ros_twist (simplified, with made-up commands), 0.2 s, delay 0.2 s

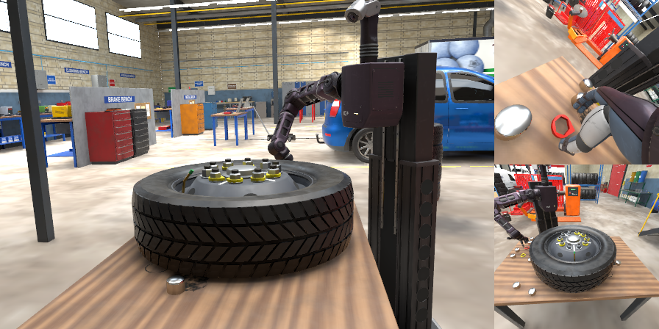R 150 -352 57, 0 0 -100, -87 49 0, 55, tips 12 6 105, 19 73 105, 5 73 105, -9 34 55, -18 32 50. Base. Camera 984 1214 463, -35 -92 -17, -93 36 -3

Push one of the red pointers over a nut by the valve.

twist: {linear: {x: -0.012, y: 0.019, z: -0.030}, angular: {x: 0.00, y: 0.00, z: -0.04}}
gripper: {position: 0.055}
thumb: {thumb_x: 0.000, thumb_y: 0.000, thumb_z: 0.000}
index: {index_x: 0.000, index_y: 0.000, index_z: 0.000}
middle: {middle_x: 0.000, middle_y: 0.000, middle_z: 0.000}
ring: {ring_x: 0.000, ring_y: 0.000, ring_z: 0.000}
little: {little_x: 0.000, little_y: 0.000, little_z: 0.000}
cmd_vel: {linear: {x: 0.000, y: 0.000}, angular: {z: 0.00}}
